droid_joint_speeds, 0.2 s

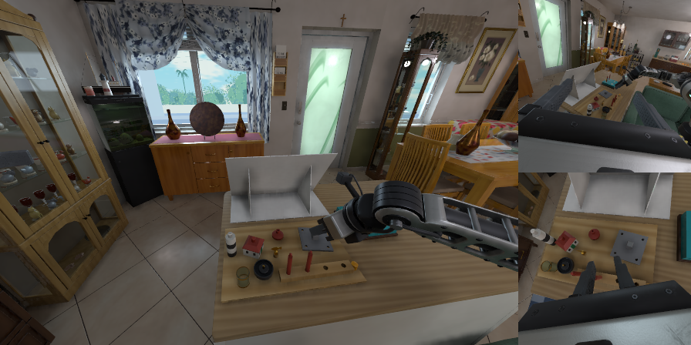R joints 44 72 -45 133 -123 69 40, 435 -238 158, 59 19 -79, 31 -95 0, 33. L joints 27 38 32 121 -65 88 -22, 361 253 399, 41 -91 -7, -91 -40 -5, 110. Torso joints 470. Base. Camera 130 -17 494, 88 -16 -45, -18 -98 0

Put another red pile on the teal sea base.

[-0.13, -0.13, -0.13, 0.24, -0.21, 0.01, 0.06, 0.70, 0.00, 0.00, 0.00, 0.00, 0.00, 0.00, 0.00, 0.00, 0.000, 0.000, 0.000, 0.00]
